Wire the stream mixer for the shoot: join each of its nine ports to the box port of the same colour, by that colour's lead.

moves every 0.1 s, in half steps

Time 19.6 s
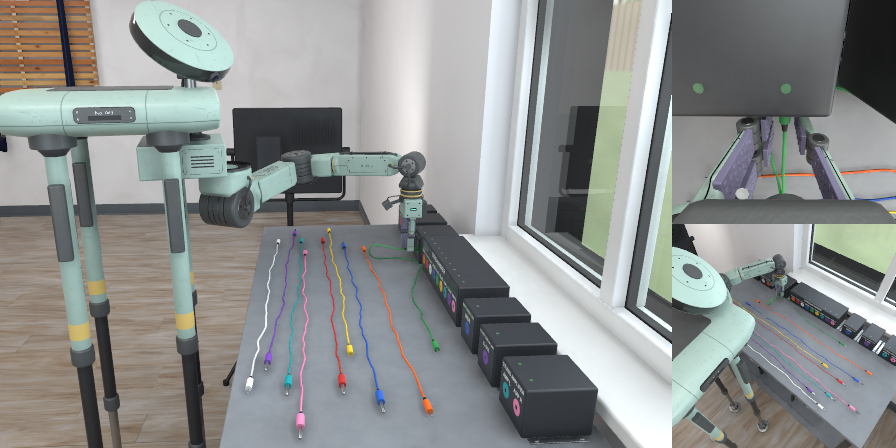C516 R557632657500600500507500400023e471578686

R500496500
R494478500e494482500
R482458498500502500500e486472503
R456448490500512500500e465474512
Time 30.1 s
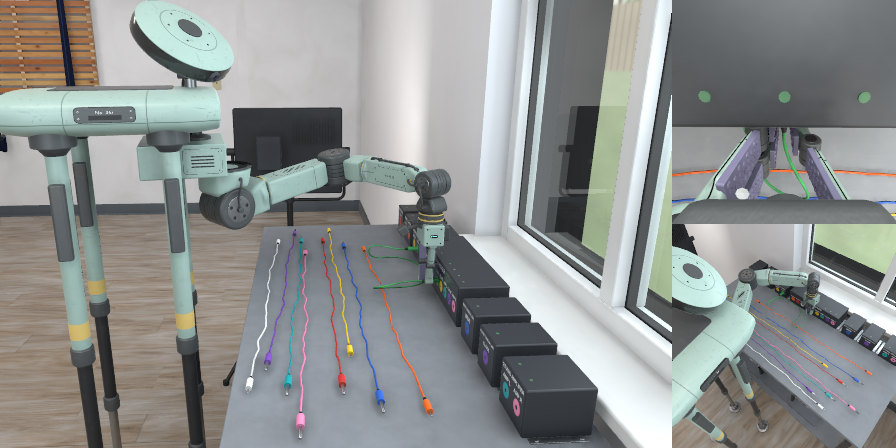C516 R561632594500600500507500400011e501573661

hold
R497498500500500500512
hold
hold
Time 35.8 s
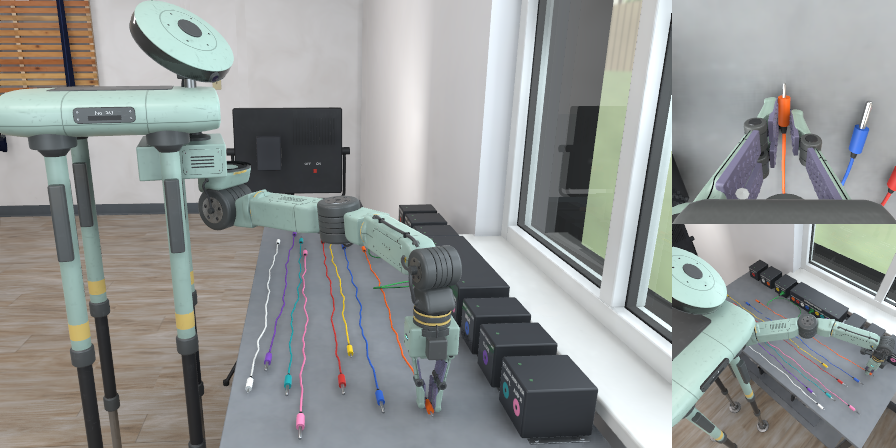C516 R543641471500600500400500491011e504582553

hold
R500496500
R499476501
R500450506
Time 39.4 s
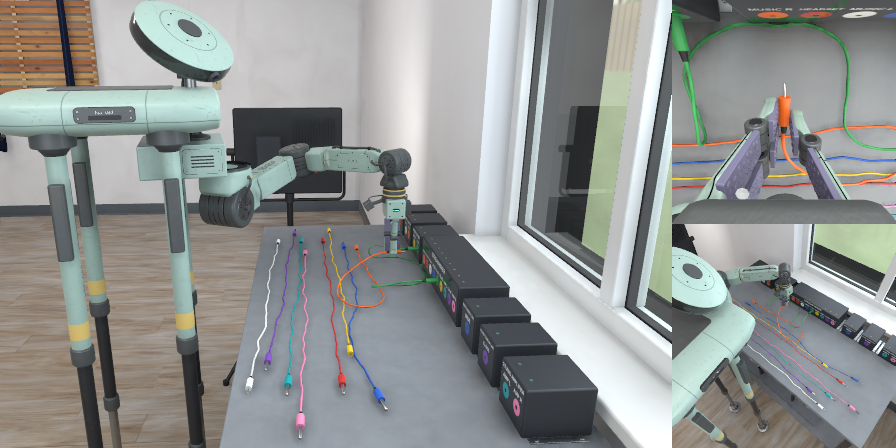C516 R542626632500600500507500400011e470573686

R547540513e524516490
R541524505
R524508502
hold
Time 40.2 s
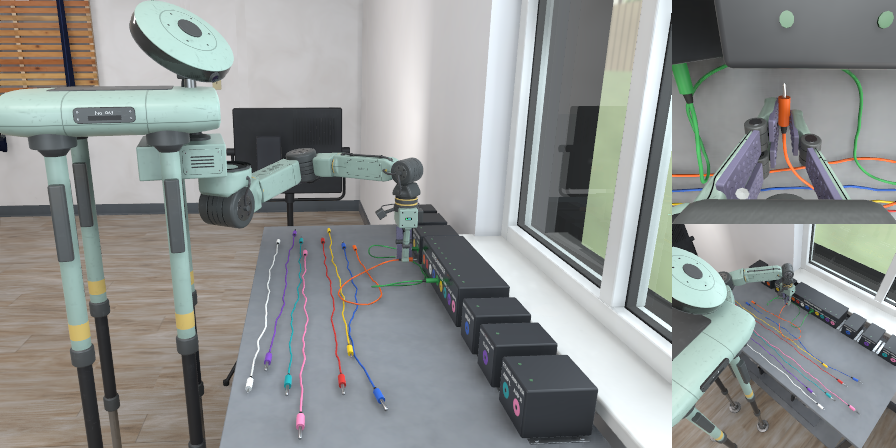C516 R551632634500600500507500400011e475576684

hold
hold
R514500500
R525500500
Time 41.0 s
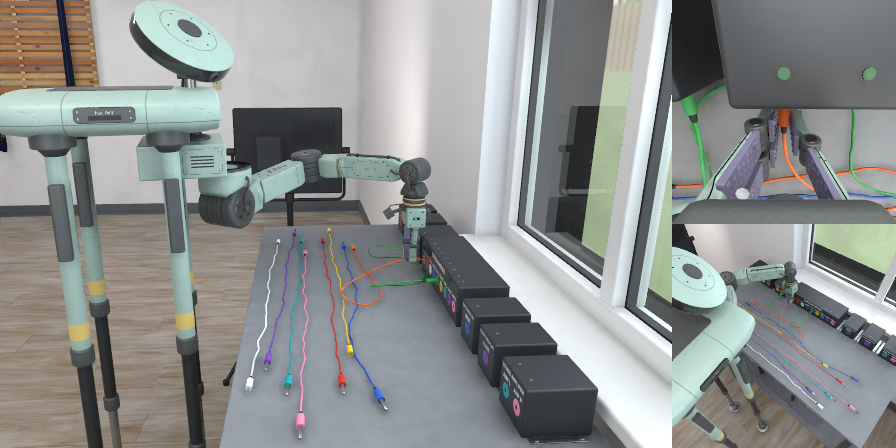C516 R557632634500600500507500400011e480577681

R527500502
R527500502
R521500502
hold
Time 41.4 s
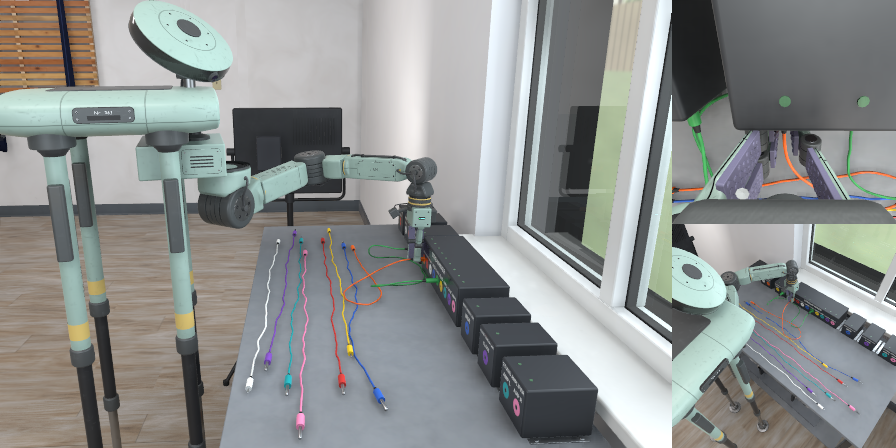C516 R559632634498600500507500400011e482577679

hold
hold
hold
hold
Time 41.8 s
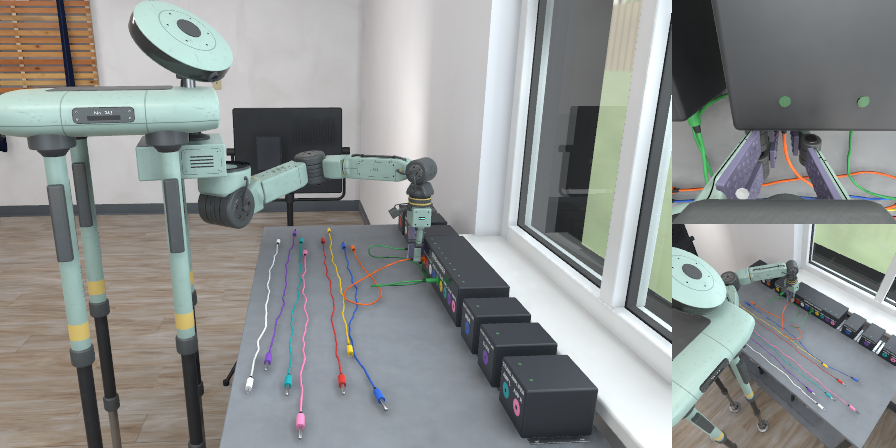C516 R559632634498600500507500400011e482577679

R508500500
R499500499
R497500500
hold
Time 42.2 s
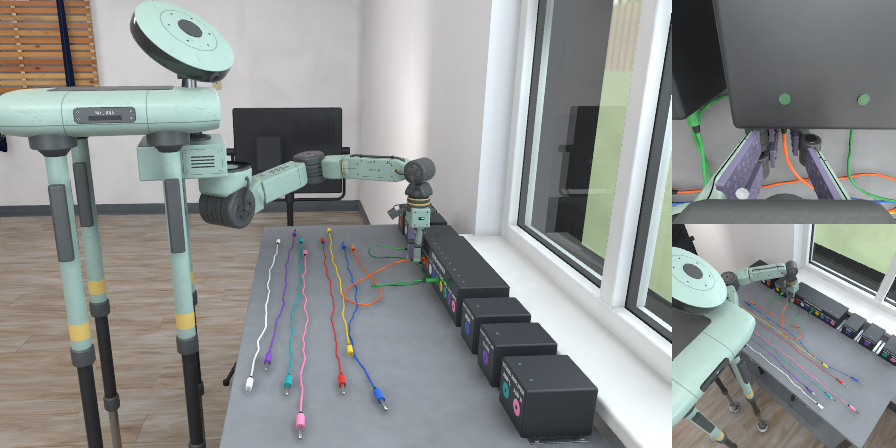C516 R559632634500600500507500400011e481577680

hold
hold
R499498499500500500512
hold
hold
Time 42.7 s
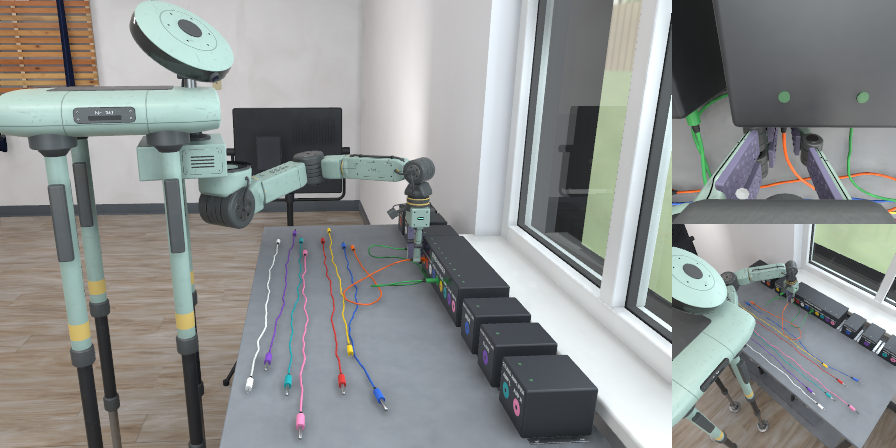C516 R559632634500600500507500400016e481577680

hold
R499498501e497490500
R493478501
R484458498500498500500
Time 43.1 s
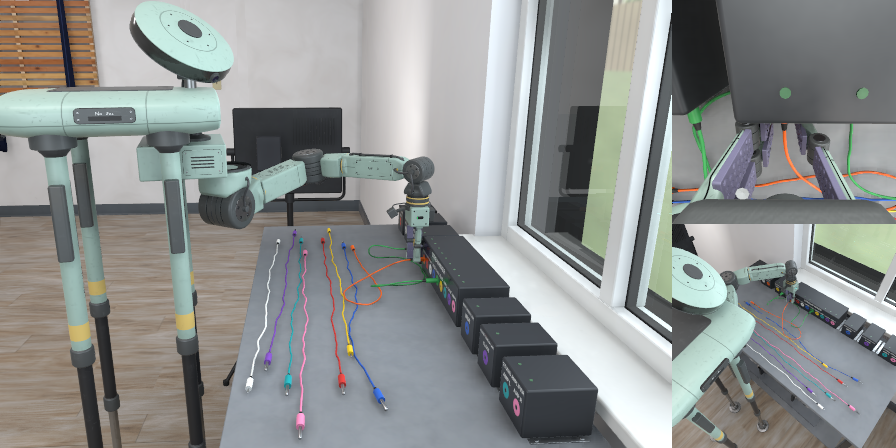C516 R559632634500600500507500400023e480576681

R469452497500488500500
R458462500500476500500
R452476505500468500500
R453488512499464501500e460484519
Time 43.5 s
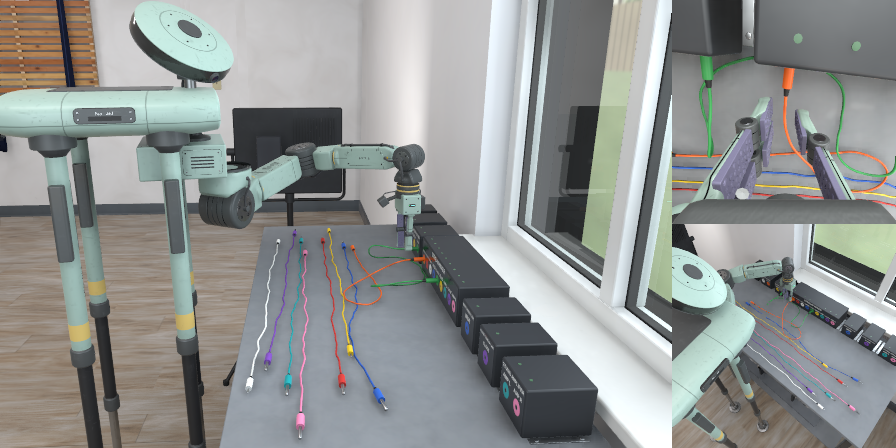C516 R552623634501600500518500402023e475572683

R457496528499460501500e456488521
R461500541499460501500e453490521
R466502548500462500500
R468502551500462500500
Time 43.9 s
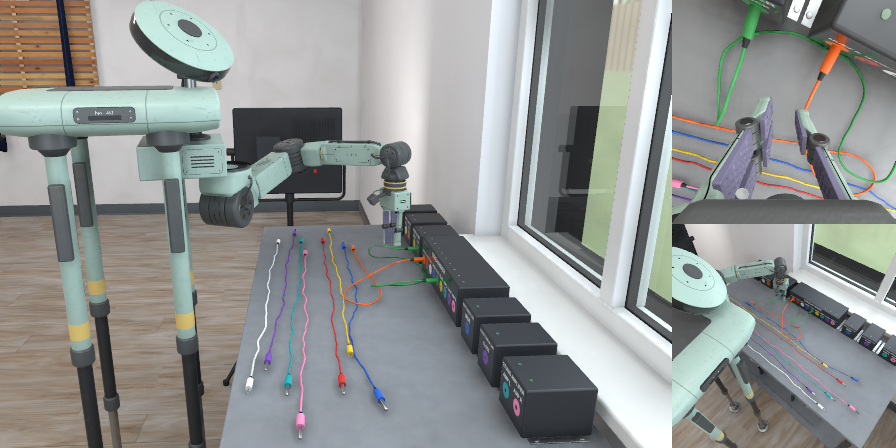C516 R543622640501600500544499410023e465570688

R468502551500462500500
R468504551499462501500
R468504551500462503500e452494514
R468502548501462501500e452490511
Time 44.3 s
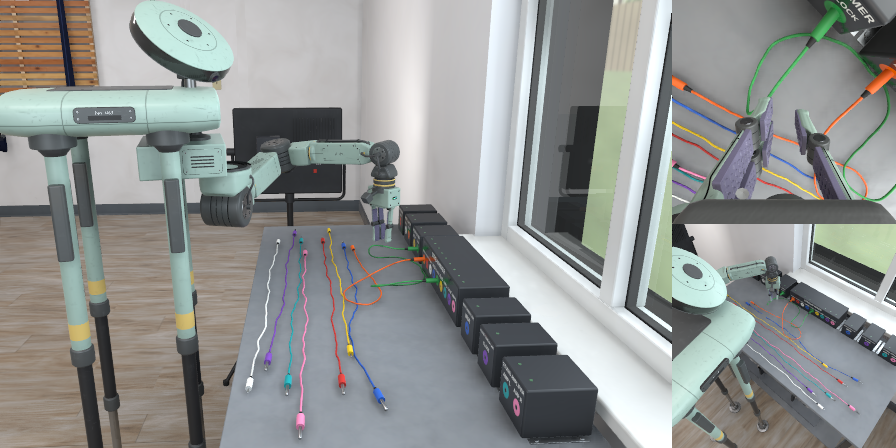C516 R536623652500600499569499428023e454570691

R467502549500462500500e450492509
R467502552500462500500
R467504552500462500500
R468504551501462501500
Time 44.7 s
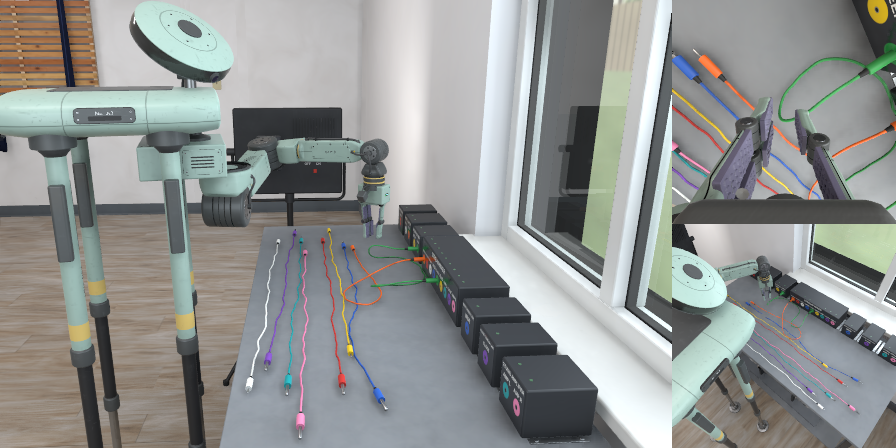C516 R529623662501600500586499450023e444569693

R468504548500462500500
R470506549500462500500
R470508549500462500500e455496502
R470510549500462500500e460492500
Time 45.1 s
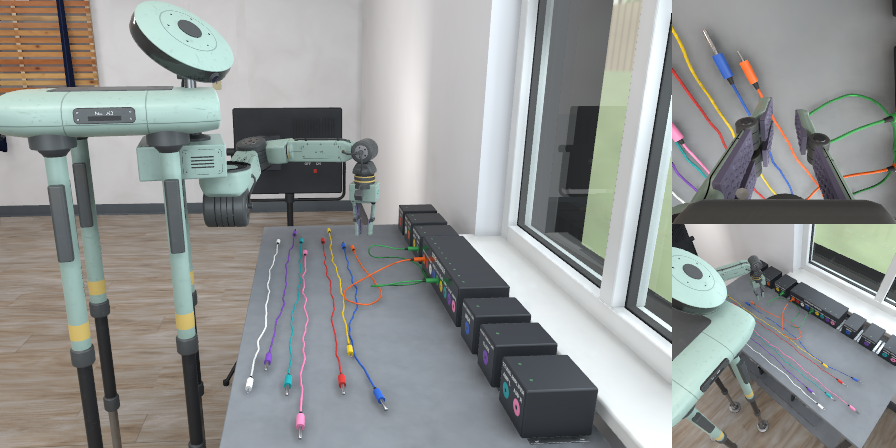C516 R523625672501600500597499475023e435569694

R470512546500464500500
R470516546500464500500
R474516539500468500500
R481510530501476501500
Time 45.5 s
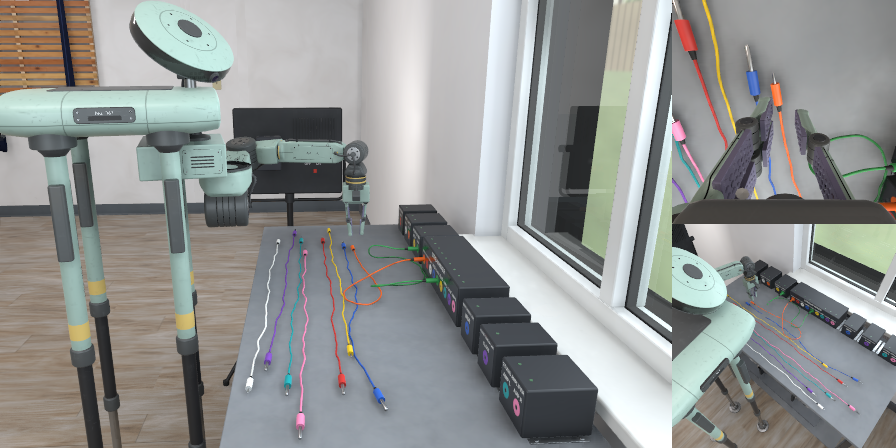C516 R517627682501600500600499500023e427570694

R491506514501488501500
R497502506
hold
hold
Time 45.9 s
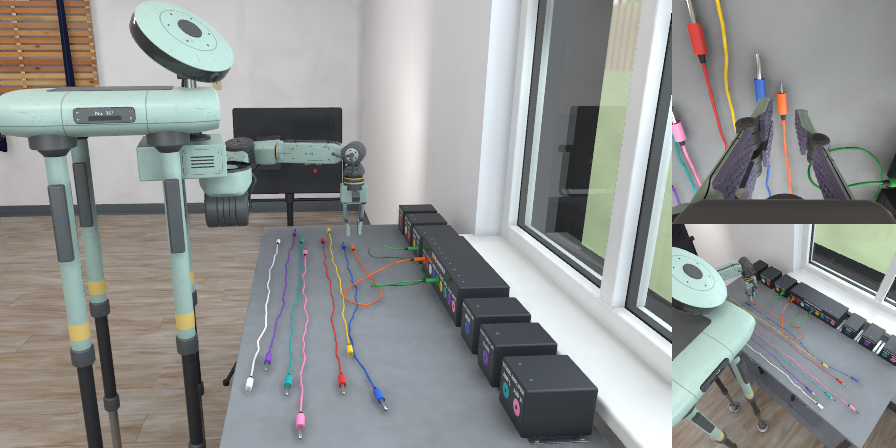C516 R515628684500600500600500506023e425570694

R500516494500496500500
R499532487500492500500
R499544484497492500500e500514503
R500546489499492499500
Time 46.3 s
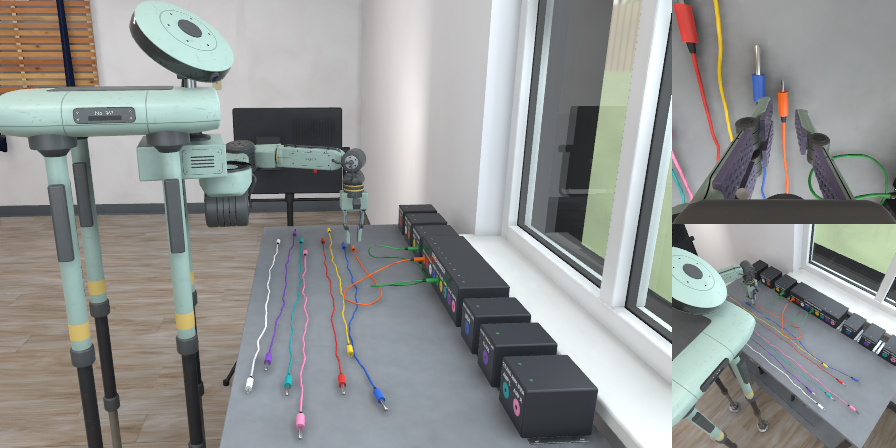C516 R515635681500600500599500510023e426572695

R500542494500494500500
R499536496
R499520499
hold
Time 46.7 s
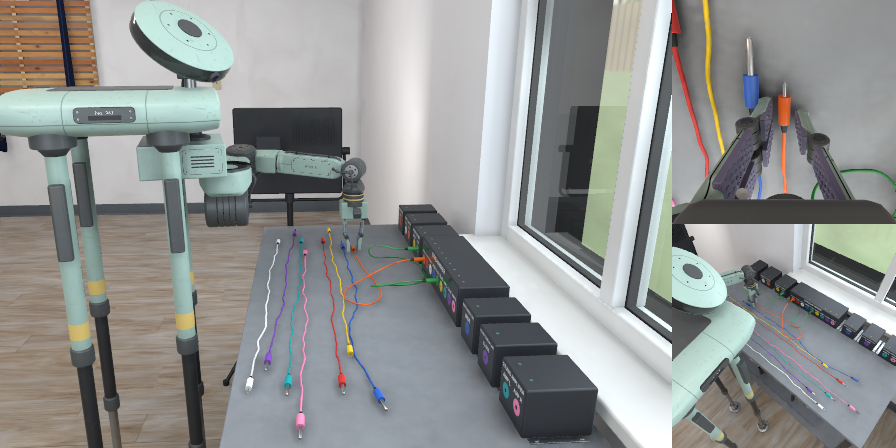C516 R515641681500600500599500512023e426575695

hold
hold
hold
hold
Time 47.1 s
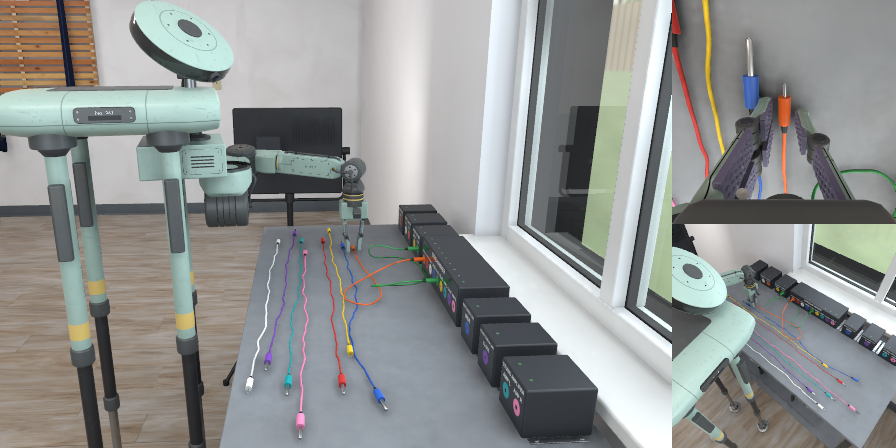C516 R515641681500600500599500512023e426575695

R500500500500500500477
hold
hold
hold
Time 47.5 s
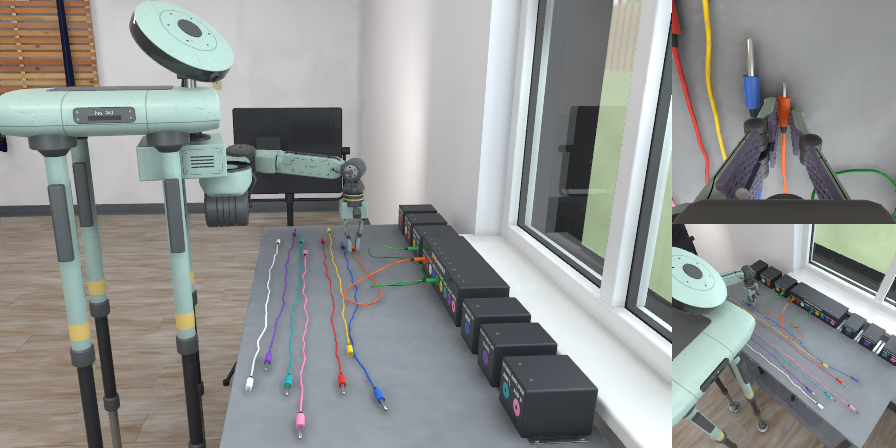C516 R515641681500600500599500512011e426575695

hold
hold
hold
hold
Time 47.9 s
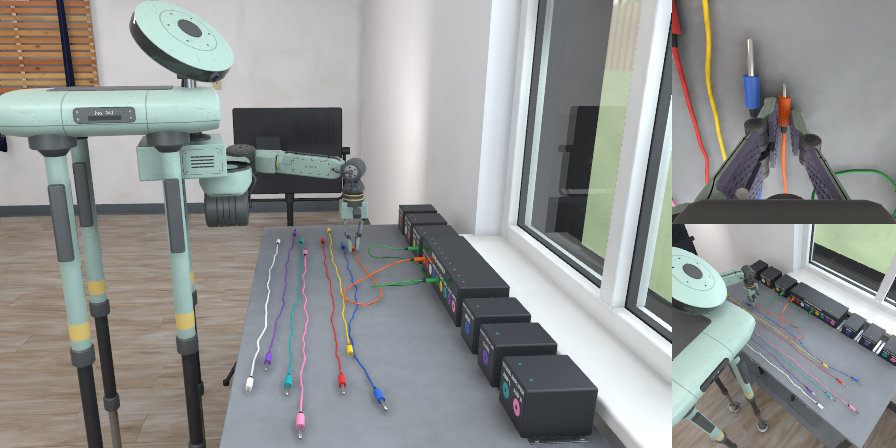C516 R515641681500600500599500512011e426575695

R500492500
R501470501
R504450501500502500500
R513444504500510500500
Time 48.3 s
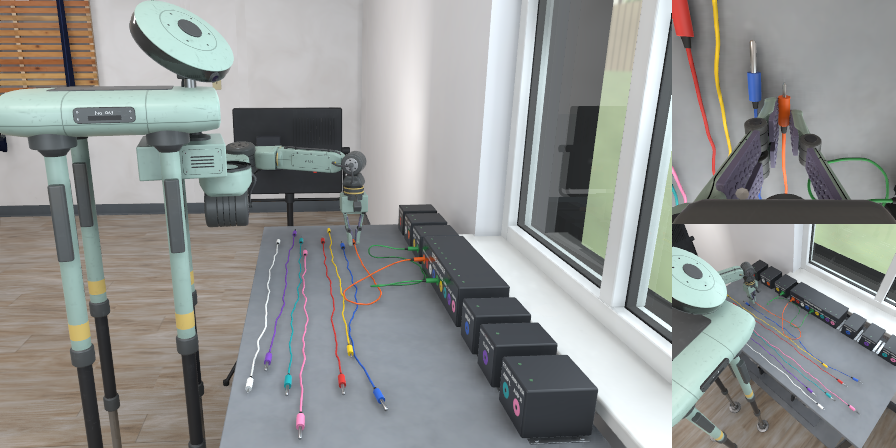C516 R516634681500600500599500511011e426573695

R520448509500520500500e518476496
R518468510500528500500e517484497
R515482507500536500500
R511492506500538500500
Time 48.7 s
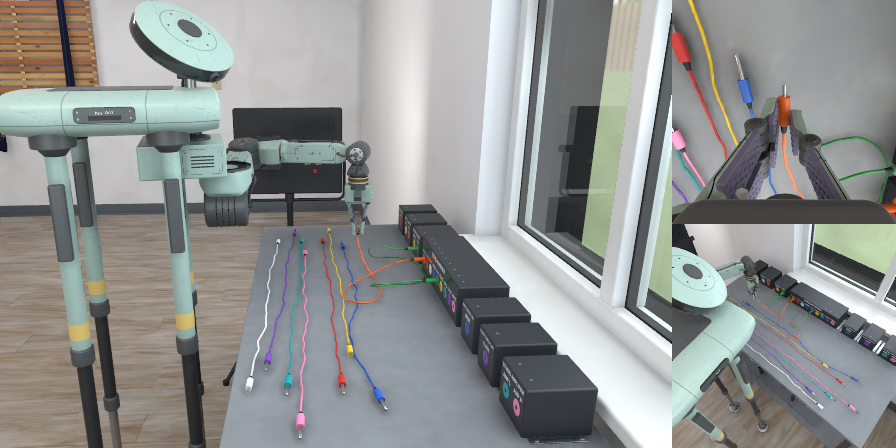C516 R519628683500600500599500490011e429570695

R513492507500540500500
R513494507500540500500
R515494507500540500500
R515496507501538501500e517502500
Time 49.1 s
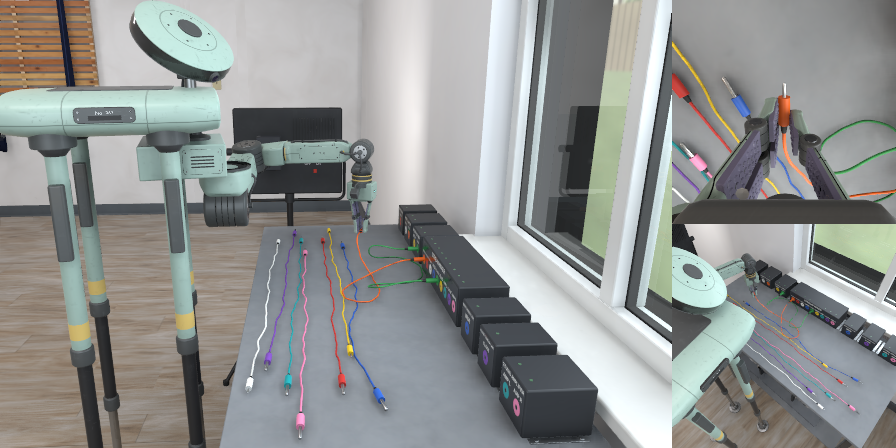C516 R522626684500600499594500465011e432572695

R515496507501540501500e518496499
R517498509501540499500
R517498509501538499500
R518498510500538500500
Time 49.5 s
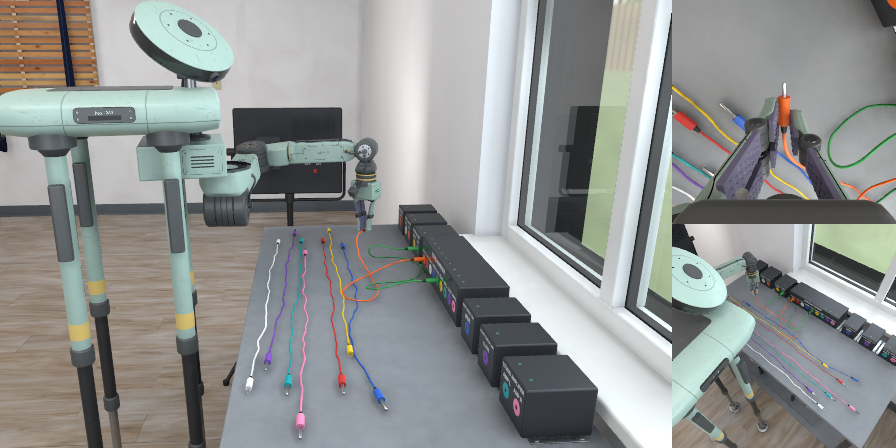C516 R525626686500600500580500440011e435572695

R520496509500538500500
R518498507500540500500
R517498509500540500500
R517498509500540500500e518502499
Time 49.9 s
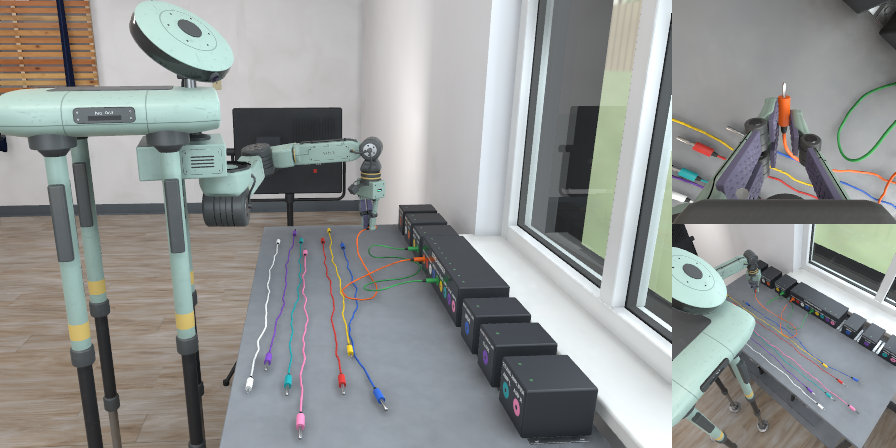C516 R529625688500600499557500418011e439574695

R520496509500538500500e517496497
R518496510501538499500
R517498509501540499500
R517500509500538500500
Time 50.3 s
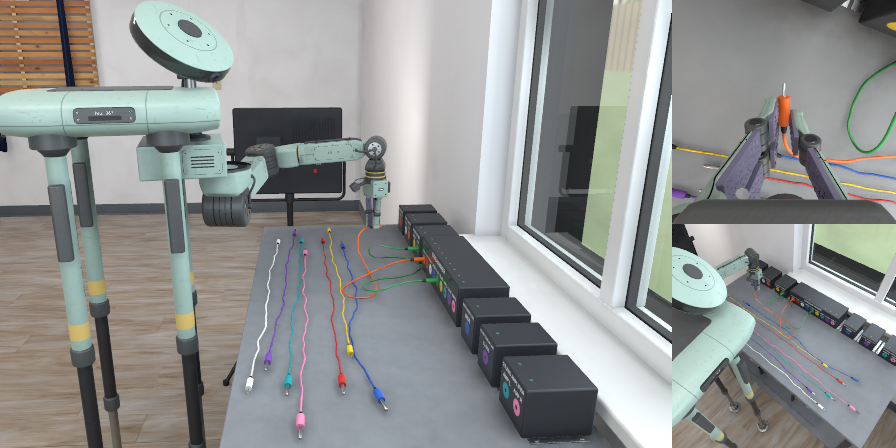C516 R533625690500600500533500405011e443575695

R517502506500538500500
R517504506500538500500
R521510504500534500500e520504497
R538528507500520500500e534510495
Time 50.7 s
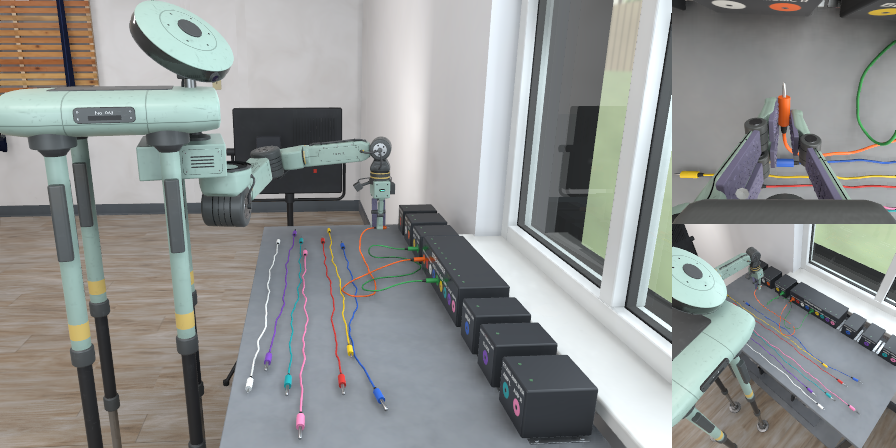C516 R537626691500600499508499400011e447576694

R549540508e545514492
R548536506
R540516503
R521504502501500499500
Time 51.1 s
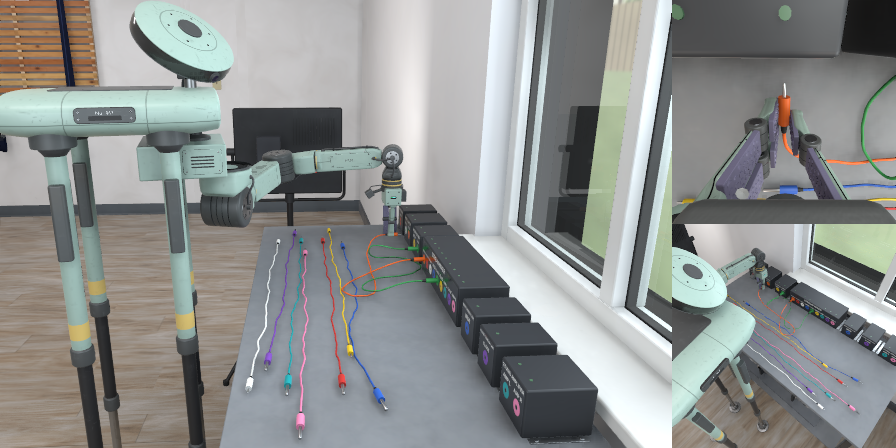C516 R546632692500600499507499400011e456579692

hold
hold
hold
R511500500
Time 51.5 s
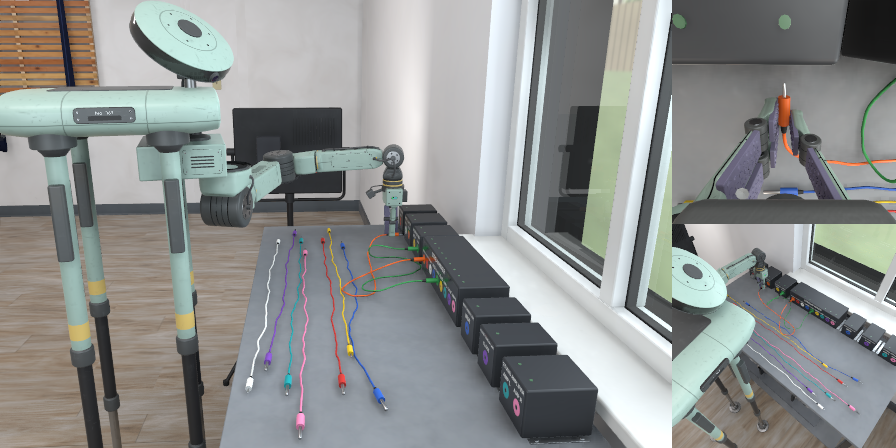C516 R547632692500600500507500400011e456579692

R524500502
R527502502
R524502502
R521500502
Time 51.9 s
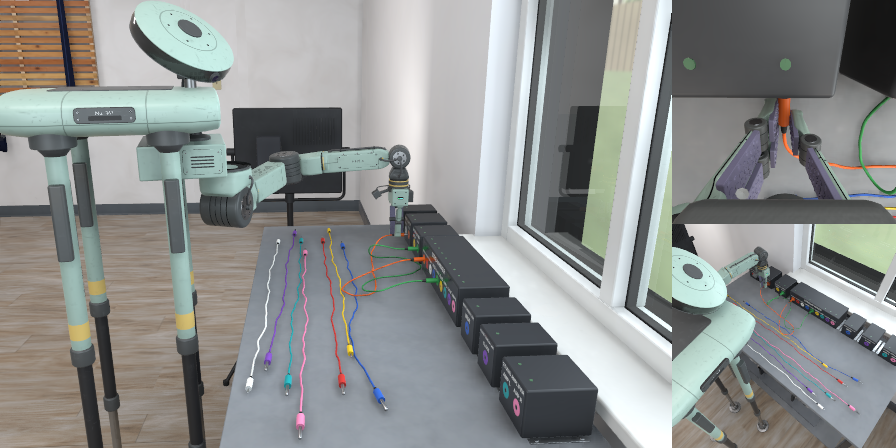C516 R552632693500600500507500400011e461579691

R524498502
R527500502
R530500502
R524500502
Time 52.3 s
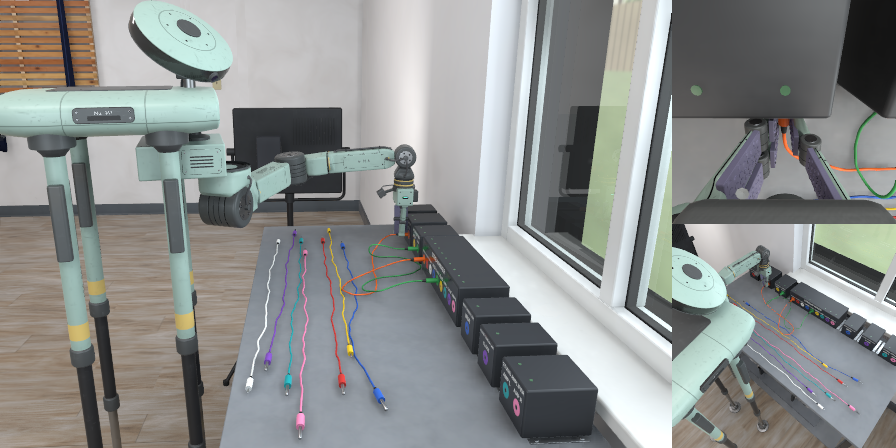C516 R555632693498600499507499400011e466580689

hold
hold
R506500500
R497500500
R496500499501500496500
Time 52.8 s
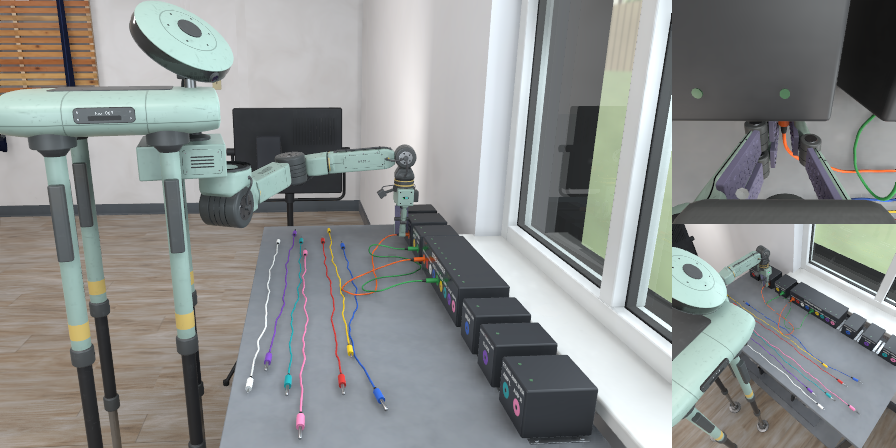C516 R555632693499600500507500400011e466580689

hold
hold
R497498500500502500512
Re500492500
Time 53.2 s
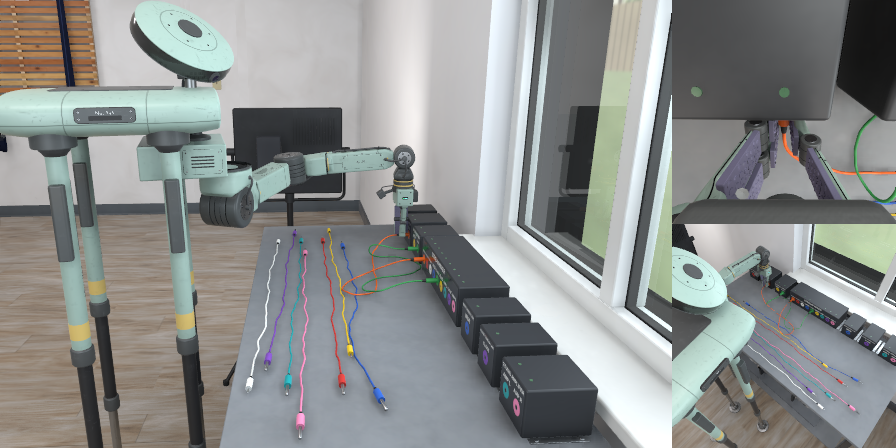C516 R555632693500600500507500400011e465580689

hold
hold
hold
hold
R499496499
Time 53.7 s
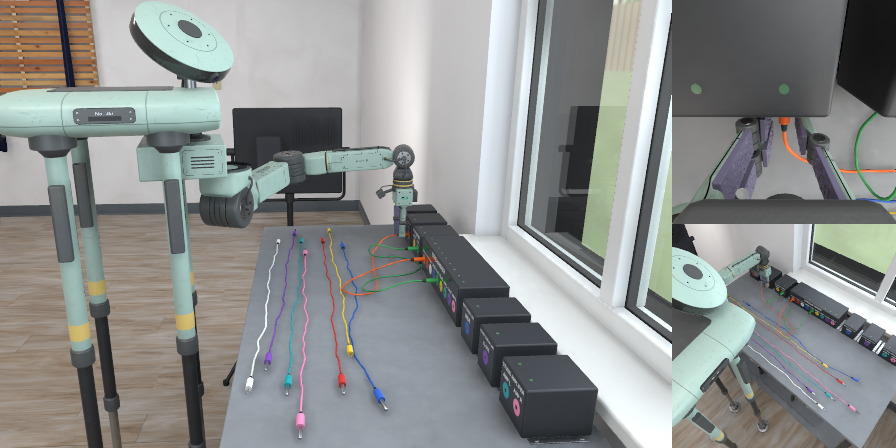C516 R555632693500600500506500400023e465579689

R492478500
R483456500500496500500
R473452498500486500500
R466464497500474500500
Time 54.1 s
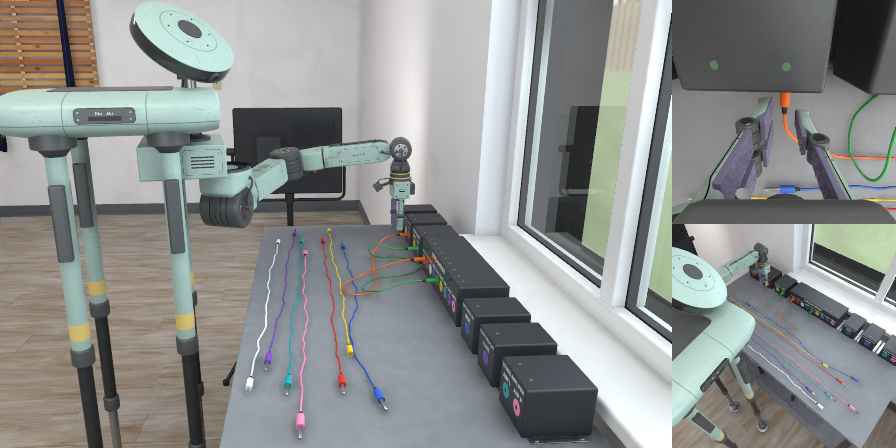C516 R551625692500600500510500401023e462576690

R460480497499466501500e465482510
R460490497499462501500
R458496497500460500500
R458500497500460500500
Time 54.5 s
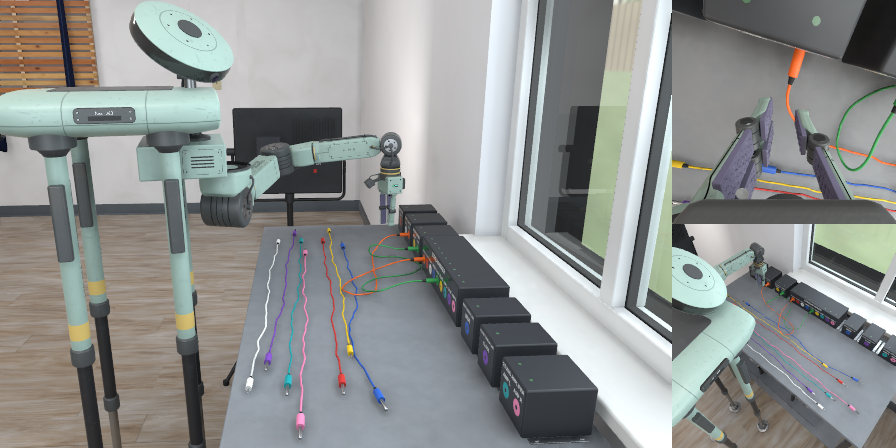C516 R544622692500600500532500405023e453573692

R458504497499460501500
R459506495497462500500e460496508
R458508494497460500500
R456506495500460500500
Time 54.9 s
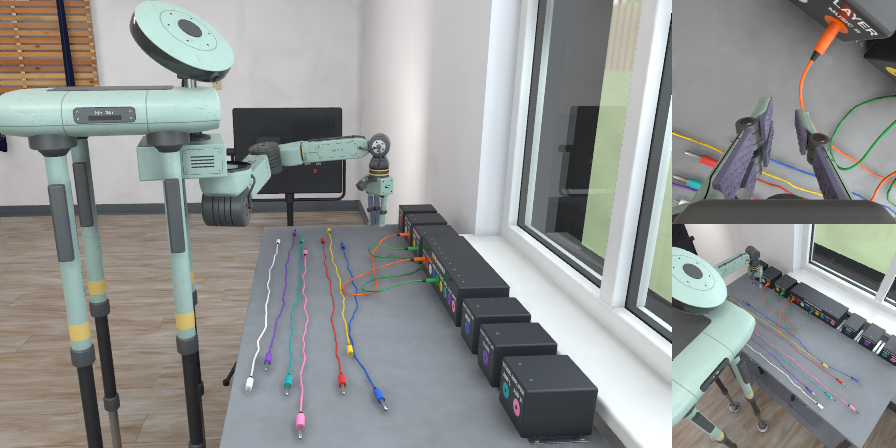C516 R534623691500600500561500421023e444573694

R459508495500460500500
R459508495500460500500
R459508495499460501500e458496502
R458506497499462501500e459494501
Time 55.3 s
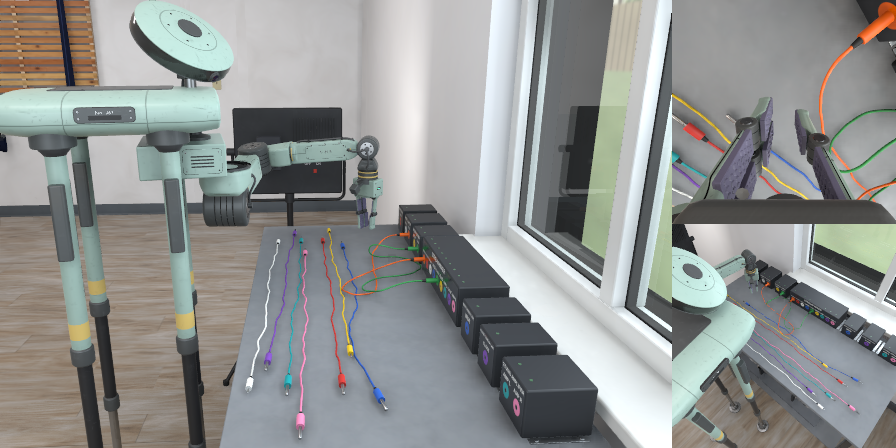C516 R527625690501600500579500438023e436573695

R456506495499462501500e458494500
R456508495500460500500e458498500
R458508494500460500500e459496498
R459508495500460500500e460494497
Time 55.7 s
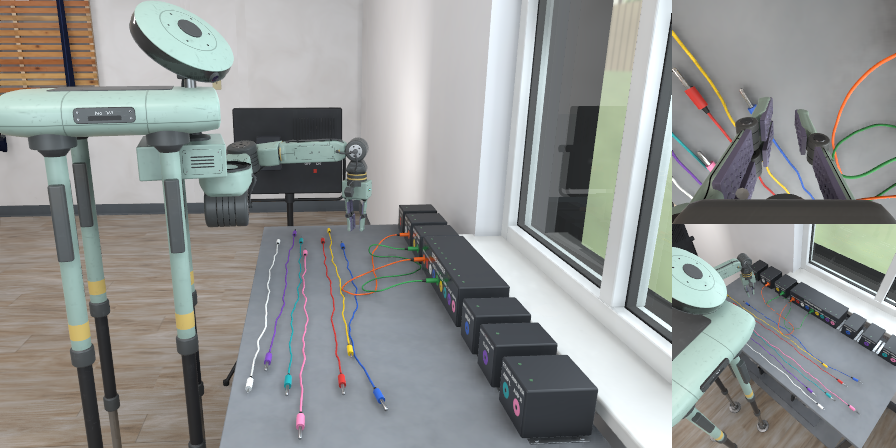C516 R518626689500600500593500463023e427572695

R458508497499460501500
R458508497499462501500
R466506497500468500500
R473504495500476500500
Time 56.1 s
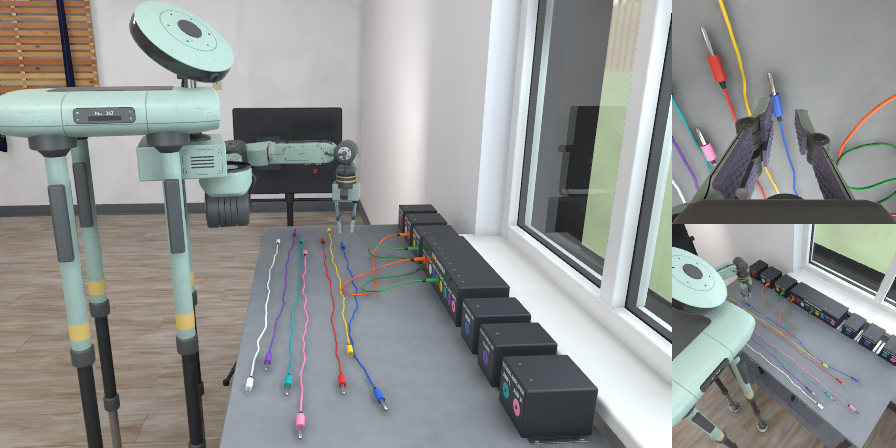C516 R509628688500600500599500490023e418572694

R486502497500486500500
hold
hold
R500500500
R499502499
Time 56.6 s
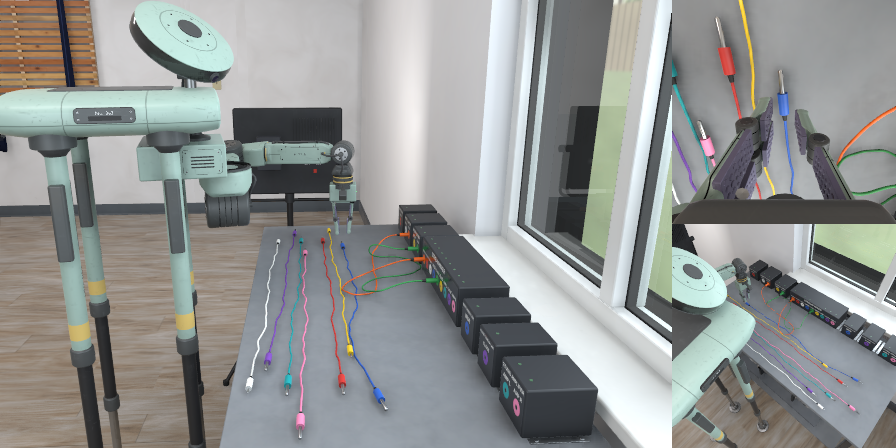C516 R507628688500600500600500499023e416572694

R500514494499496501500
R500530489499490501500
R502542487500488500500e500512503
R500544489500488500500e500514503
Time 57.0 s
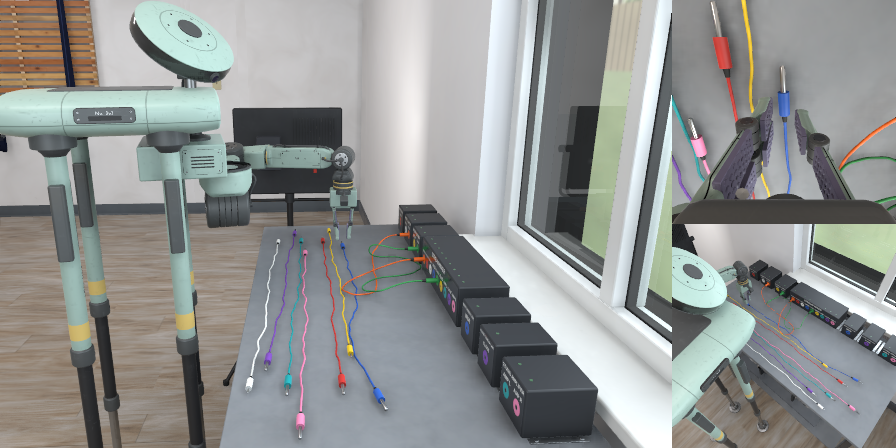C516 R507633686500600500600500504023e417574694

R500542492e500516503
R500536497e500518503
R500520500e499510501
R500506500e497502500
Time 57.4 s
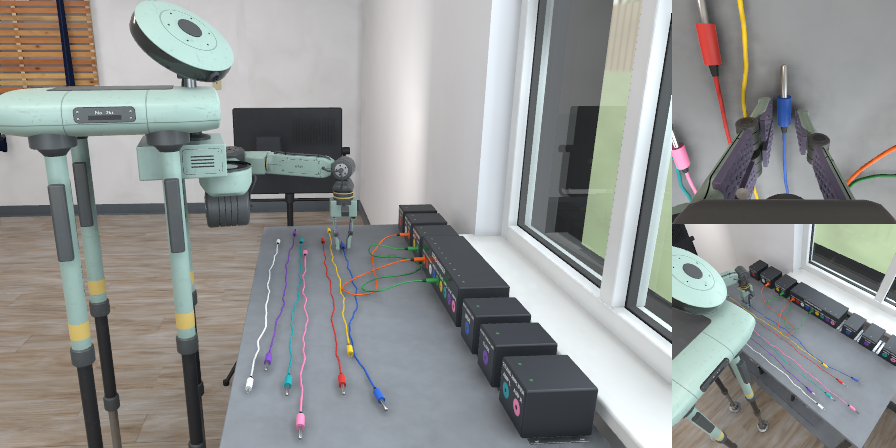C516 R507640685499600500600501507023e417577695

hold
hold
R500500500500500500477
hold
